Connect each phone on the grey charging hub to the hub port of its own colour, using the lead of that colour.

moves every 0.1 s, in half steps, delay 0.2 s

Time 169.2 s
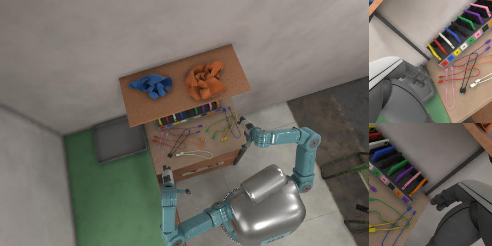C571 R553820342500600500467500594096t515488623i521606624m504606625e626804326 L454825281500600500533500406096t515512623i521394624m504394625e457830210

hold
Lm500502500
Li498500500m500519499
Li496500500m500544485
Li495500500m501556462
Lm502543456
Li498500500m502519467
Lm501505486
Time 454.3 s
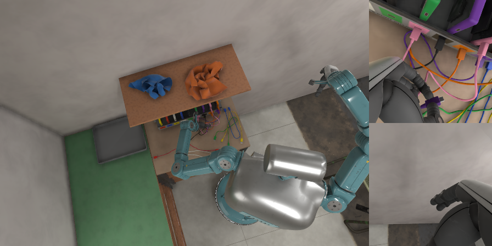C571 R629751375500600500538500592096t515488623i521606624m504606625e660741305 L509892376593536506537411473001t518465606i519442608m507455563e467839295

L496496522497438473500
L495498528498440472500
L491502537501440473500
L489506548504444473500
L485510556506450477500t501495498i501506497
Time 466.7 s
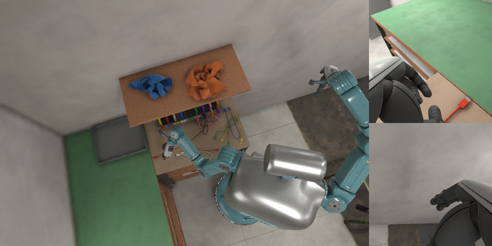C571 R628751375500600500538500592096t515488623i521606624m504606625e660741305 L429890331451587511500487599008t518470606i518436608m506457574e501864300

L464564497487490502500e496492555
L471552500491492501500
L481534501496496501500
L490516499498498501500
hold
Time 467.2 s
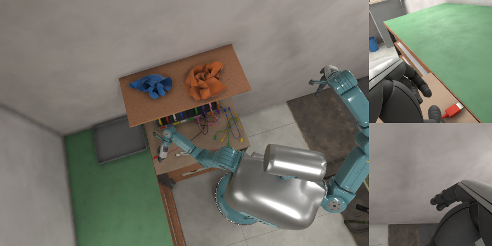C571 R629751375500600500538500592096t515488623i521606624m504606625e660741305 L419905328451587494489500599008t518470606i518436608m506457574e499862315

hold
hold
L493512500
L486524500
L480532499
L478536496500502500500
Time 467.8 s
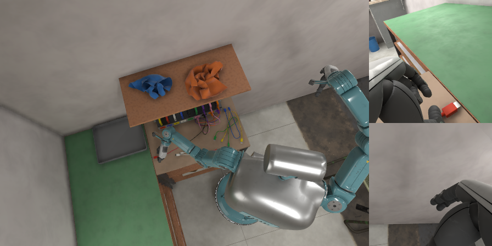C571 R629751375500600500538500592096t515488623i521606624m504606625e660741305 L418906328450587494489500599008t518470606i518436608m506457574e498862315

L479532497
L483526497
L487520499
L492514498t500497500i500503500
L496508501t500495500i501505500
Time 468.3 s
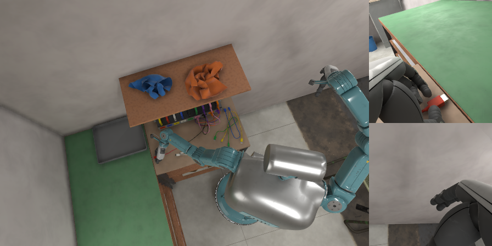C571 R629751375500600500538500592096t515488623i521606624m504606625e660741305 L413915328451587494490500599008t518470606i518436608m506457574e494859317

hold
L500506500i501505500
L500508500t500501499i500501499m500500499
Lt500498498i500504497m500500497
Lt501494497i501507496
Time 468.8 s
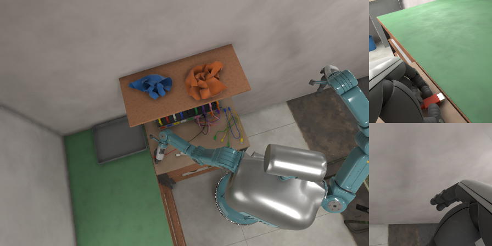C571 R629751375500600500538500592096t515488623i521606624m504606625e660741305 L412916328450587495490500599003t518467606i519439608m506457574e492859318

Lm500500497
Lt500493498m500500497
Li501508497m500500497
Lt500493497m500500497
L502504499m500500497
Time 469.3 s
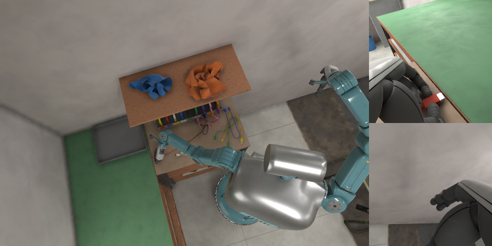C571 R629751375500600500538500592096t515488623i521606624m504606625e660741305 L412916328450587495490500599003t518467605i519440607m506456570e492858318

L502502499
L502498499m500500497
L500488500
L498472497500504500500t500494497i501507497m500500497
L490450492500512500500t500496499i501504498m500499498
